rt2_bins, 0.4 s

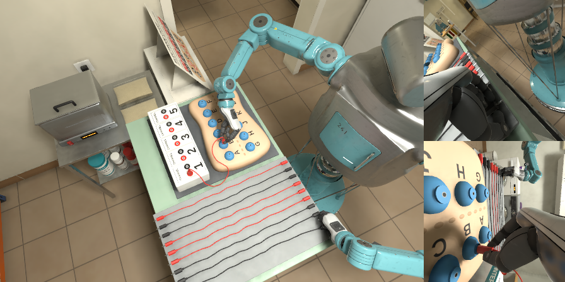R 477 -301 952, 63 14 -77, -17 98 4, 0, tips 15 37 123, 16 57 126, 7 45 63. L 347 190 854, 0 0 -100, 28 96 1, 11, tips 17 -29 107, 17 -66 108, 7 -44 74. Base. Camera 757 87 1896, -22 -39 -89, -83 56 -3

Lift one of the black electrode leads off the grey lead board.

0 127 129 132 128 128 128 255 126 118 134 125 139 136 128 128 128 128 128 128 128 128 128 234 128 124 128 129 133 127 128 128 128 128 128 128
